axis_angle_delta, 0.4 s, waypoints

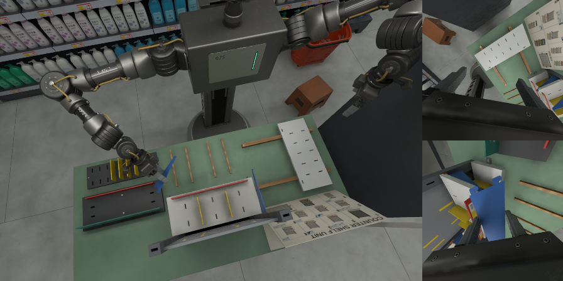R 436 -384 201, 49 45 -75, -75 -21 -62, 54. L 381 379 428, 0 0 -100, 71 -70 0, 110. Base. Camera 667 -220 1109, -35 8 -93, 23 97 -1

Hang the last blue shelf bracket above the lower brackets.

right position: 1.0 -0.2 3.0; rotation: 0.57 -0.63 0.53 18.4; gripper: 4.4
left position: 0.1 0.1 -0.1; rotation: -0.99 0.06 0.08 0.1
base: 0.0 0.0 0.0
